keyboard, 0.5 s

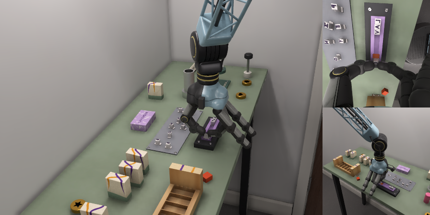R 99 570 863, -2 100 1, 92 2 -39, 5, tips 0 -16 158, 30 126 155, 0 12 160, -30 124 158. Camera 606, -3 48 88, 100 7 0

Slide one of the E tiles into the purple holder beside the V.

> d14 f1 w32 x5
